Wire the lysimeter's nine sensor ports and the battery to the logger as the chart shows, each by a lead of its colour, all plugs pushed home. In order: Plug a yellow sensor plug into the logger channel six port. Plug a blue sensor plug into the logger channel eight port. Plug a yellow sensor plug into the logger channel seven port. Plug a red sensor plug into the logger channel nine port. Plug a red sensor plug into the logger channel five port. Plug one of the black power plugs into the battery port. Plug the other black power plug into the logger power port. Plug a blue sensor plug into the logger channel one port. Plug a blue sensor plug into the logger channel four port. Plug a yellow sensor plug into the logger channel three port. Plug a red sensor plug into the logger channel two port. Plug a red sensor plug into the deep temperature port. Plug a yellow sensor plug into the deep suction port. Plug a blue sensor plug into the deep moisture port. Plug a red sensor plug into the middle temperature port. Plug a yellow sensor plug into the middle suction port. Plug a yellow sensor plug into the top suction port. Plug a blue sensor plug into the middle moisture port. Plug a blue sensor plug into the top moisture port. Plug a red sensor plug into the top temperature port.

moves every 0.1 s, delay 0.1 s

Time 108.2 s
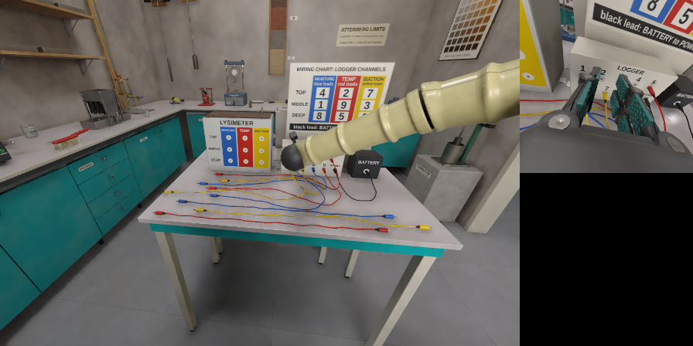C528 R546578442528532591595501470028e603500317

R552504457499527500503e501490490
R551504457499529500500e500492492
R552503457499530500503
R552504457499529499500
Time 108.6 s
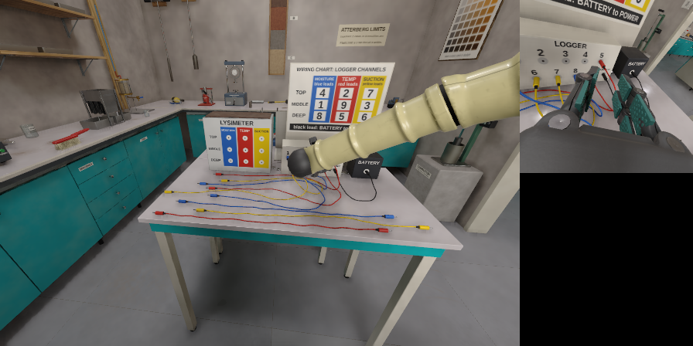C528 R568580423560533573577501436034e606496311

R551504456500529499503
R550506456500528500500
R549508457499527500500
R547518459499525500500e507502498
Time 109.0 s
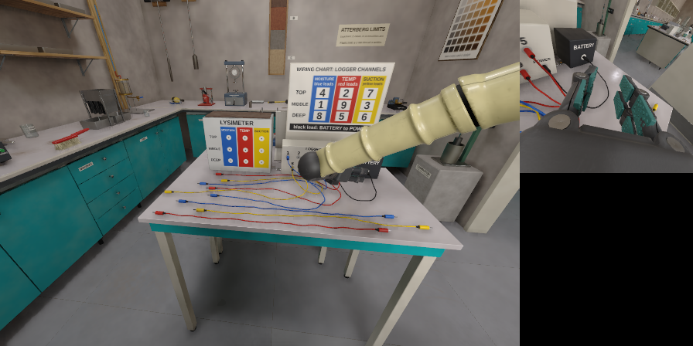C528 R590582404583534544546501411041e610495308

R541528463499521500500e495499502
R530533470499516499500e496504507
R521531478499511499500
R515525488500506500500
